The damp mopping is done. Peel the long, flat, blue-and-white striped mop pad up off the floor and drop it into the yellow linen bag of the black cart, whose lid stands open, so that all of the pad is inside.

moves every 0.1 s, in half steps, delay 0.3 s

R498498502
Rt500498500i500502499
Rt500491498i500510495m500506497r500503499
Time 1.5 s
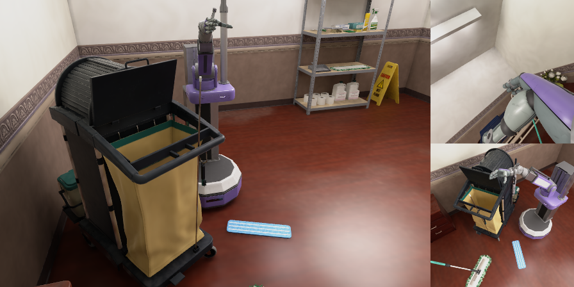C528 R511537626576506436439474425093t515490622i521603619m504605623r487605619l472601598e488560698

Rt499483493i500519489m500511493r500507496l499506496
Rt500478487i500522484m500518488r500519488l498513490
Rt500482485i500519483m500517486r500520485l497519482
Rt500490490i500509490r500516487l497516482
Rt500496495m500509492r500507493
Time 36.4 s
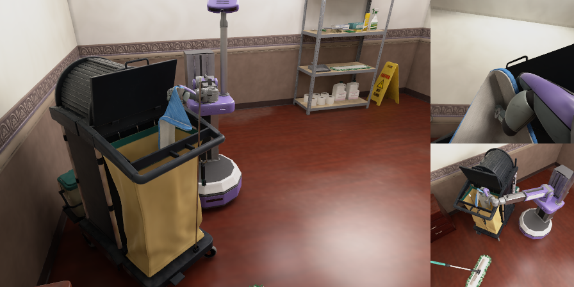C528 R448617589434538435437425520008t518536614i523561622m504557619r488548614l477548604e494626643

Rt496484505i500517501m500518503r501517504l500515501
Rt497485503i499518499m500518502r500517503l502515499
Rt497487502m500518501r500517502l502513498
Rt497487500i499512498m500517499r500518500l500513498
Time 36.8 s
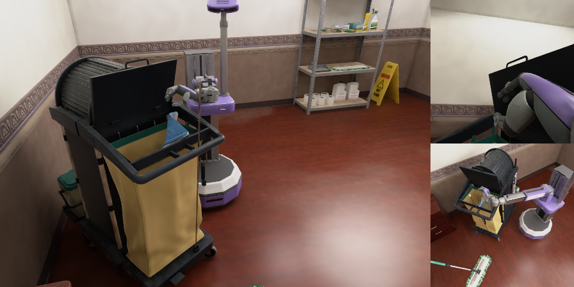C528 R448617589434538435437425520042t511520621i523577624m504577625r488567620l474566608e494626643

Rt497486499i499512497m500515497r500514500l498514497
Rt498486499i499512497m500511498r500511500l498514496
Rt498490499i500509498r500507500l498511496
Rm500502499r500506500l498510496
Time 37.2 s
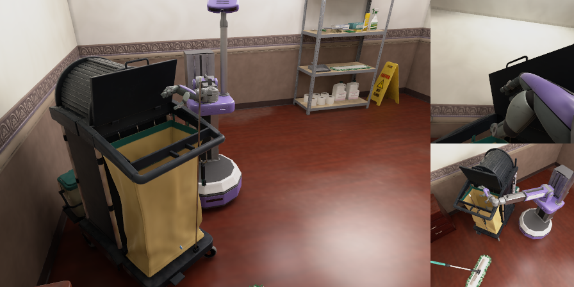C528 R448617589434538435437425520080t507502623i522594622m504599624r488588621l475584605e494626643

Rr500507499l498509496
Rr500507499
Rr499507499
Rr499505499
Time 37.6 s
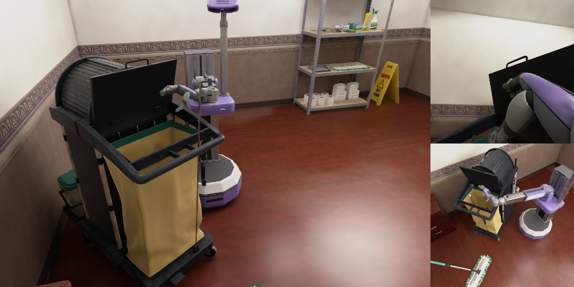C528 R448617589434538435437425520093t505492622i522603619m504605623r488598621l472598600e494626643

hold
hold
hold
Rr500501499
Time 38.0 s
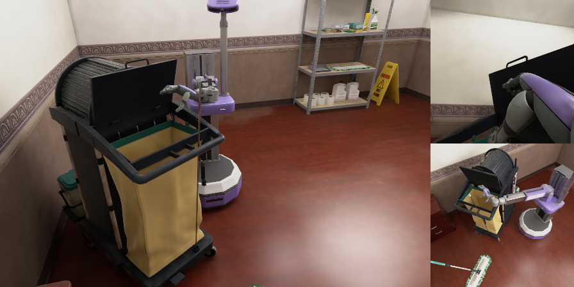C528 R448617589434538435437425520093t505492621i522603619m504605622r487605620l471601599e494626643

hold
hold
hold
hold
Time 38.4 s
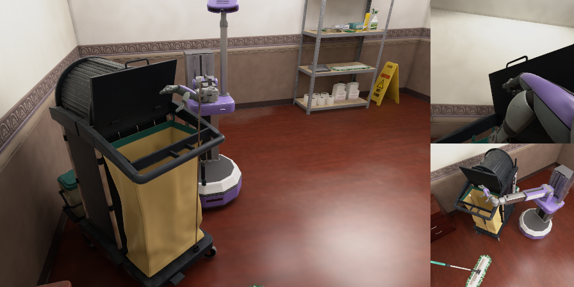C528 R448617589434538435437425520093t505492621i522603619m504605622r487606619l471601599e494626643

hold
hold
hold
hold
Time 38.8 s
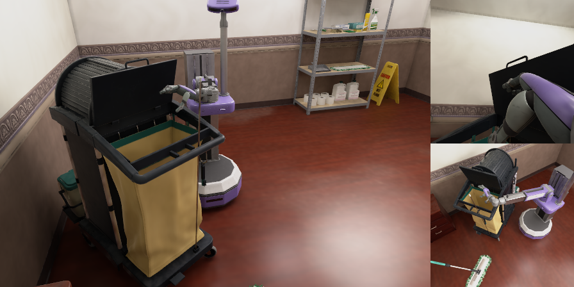C528 R448617589434538435437425520093t505492621i522603619m504605622r487606619l471601599e494626643

hold
hold
hold
hold
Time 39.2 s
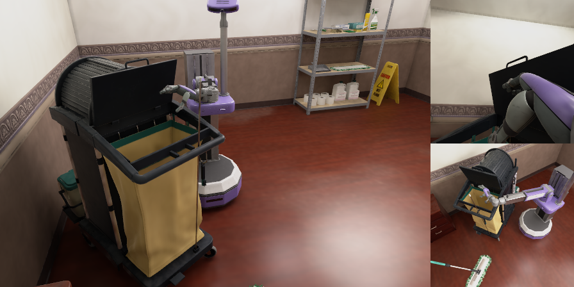C528 R448617589434538435437425520093t505492621i522603619m504605622r487606619l471601599e494626643

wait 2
R520490509
R541480518
R569470529
R582468534
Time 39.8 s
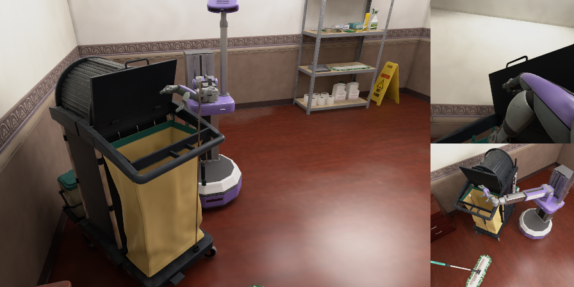C528 R448617589434538435437425520093t505492621i522603619m504605622r487606619l471601599e495626643

R594468537
R594472537
R594476539
R596478539
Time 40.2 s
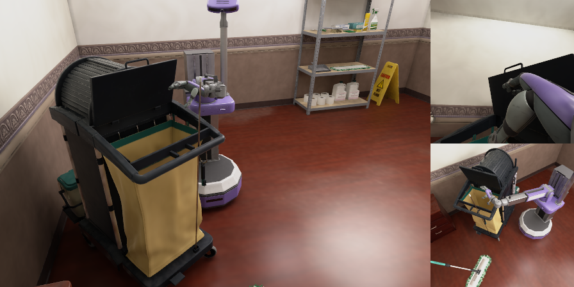C528 R463612594434538435437425520093t505492621i522603619m504605622r487606619l471601599e509621649

R598478539
R596480537
R596482539
R592484537
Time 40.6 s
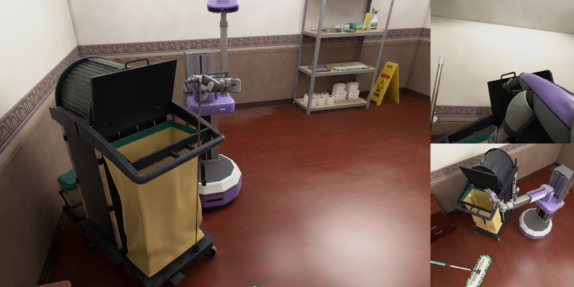C528 R482607602434538435437425520093t505492621i522603619m504605622r487606619l471601599e526617655

R584486534
R575488530
R555492523
R539492516
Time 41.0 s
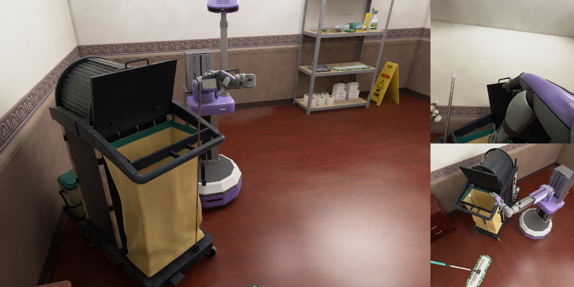C528 R502604609434538435437425520093t505492621i522603619m504605622r487606619l471601599e543615661

R520494509
hold
hold
hold
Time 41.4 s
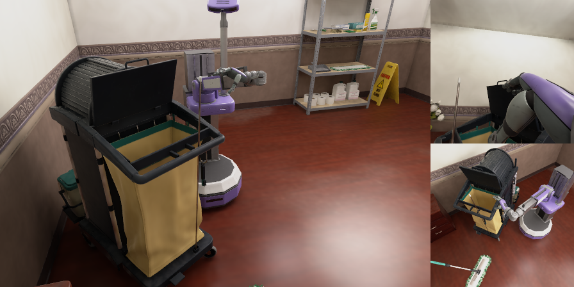C528 R513602613434538435438425520093t505492621i522603619m504605622r487606619l471601599e551613664

hold
hold
R496500502
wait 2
R496498502
hold
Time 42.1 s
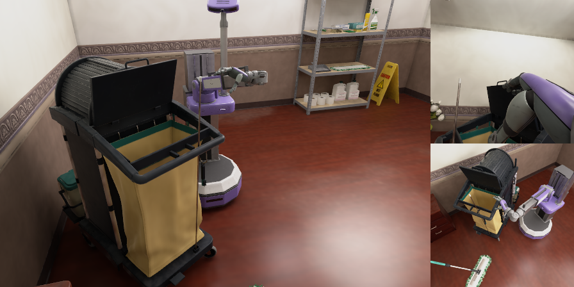C528 R514603613434538435437425520093t505492621i522603619m504605622r487606619l471601599e551614664

hold
hold
hold
hold
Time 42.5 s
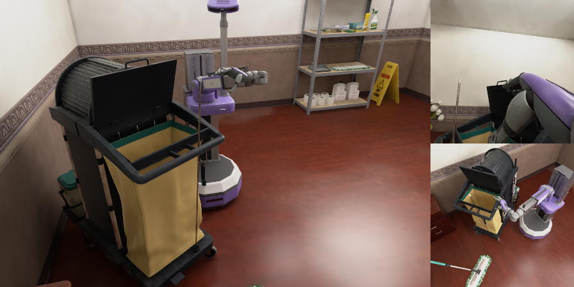C528 R513603613434538435437425520093t505492621i522603619m504605622r487606619l471601599e550614664

hold
hold
hold
hold
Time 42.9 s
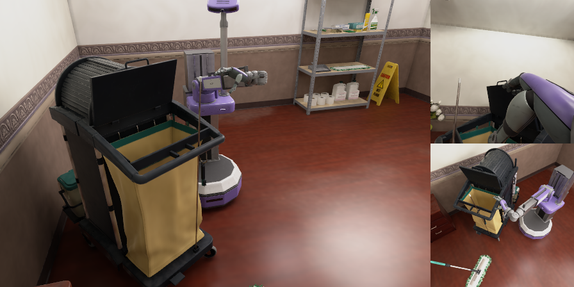C528 R513603613434538435437425520093t505492621i522603619m504605622r487606619l471601599e550614664

done
